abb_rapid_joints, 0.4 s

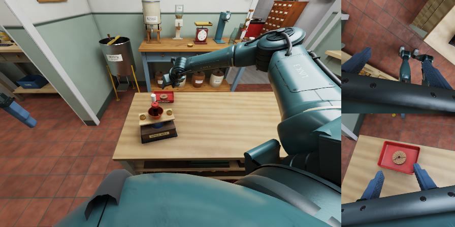R joints 105 39 -124 83 -107 39 54, 658 -251 155, 62 4 -78, 6 -100 0, 64. L joints 121 60 -104 106 -72 98 -135, 421 292 300, 0 0 -100, 0 -100 0, 110. Torso joints 398. Base. Head -23 46. Camera 104 -31 528, 64 -27 -72, -39 -92 0
T_ROB_R: MoveAbsJ [105.2,39.2,-124.5,83.1,-107.1,38.9,54.4], vmax, fine, tool0;
T_ROB_R: g_MoveTo 63.6;
T_ROB_L: MoveAbsJ [121.4,60.2,-104.5,105.9,-71.7,98.3,-134.8], vmax, fine, tool0;
T_ROB_L: g_MoveTo 110.0;
Set_torso [398.4];
Set_base [0.0,0.0,0.0];
Set_head [-22.8,45.8];

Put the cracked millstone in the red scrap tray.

Stop;
